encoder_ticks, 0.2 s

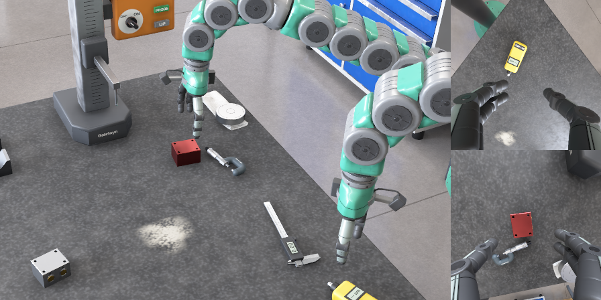R joints 1 21 1 2 0 35 71, 815 -253 112, 8 2 -100, 27 -96 0, 92, tips 0 -55 145, 12 54 147, -12 54 146. L joints -16 2 17 21 -34 29 -98, 519 255 201, 0 1 -100, 36 93 1, 56, tips 0 37 146, 12 -36 147, -12 -36 147. Camera 776 1208 1115, -3 -80 -60, -100 1 4
2063,2290,2064,2070,2049,2443,2851,92,0,-55,145,12,54,147,-12,54,146,1862,2075,2241,2286,1661,2383,929,56,0,37,146,12,-36,147,-12,-36,147

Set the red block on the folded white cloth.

2063,2305,2058,2058,2056,2447,2824,92,0,-55,145,12,55,147,-12,54,146,1861,2075,2241,2285,1662,2383,928,56,0,37,146,12,-37,146,-12,-36,147
